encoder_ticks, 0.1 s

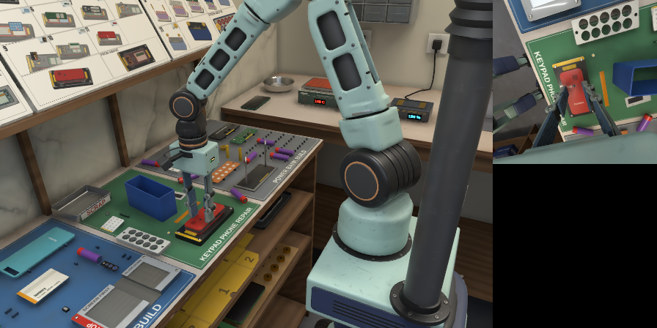R joints 23 22 28 121 -16 41 106, 432 13 51, 0 0 -100, 100 1 0, 34. Torso joints 329. Base. Camera -89 671 623, 45 -76 -47, -87 -49 -4
2306,2298,2370,3422,1868,2511,3250,34,329,0,0,2048

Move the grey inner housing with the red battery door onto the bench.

2299,2313,2362,3425,1859,2498,3257,34,328,0,0,2048
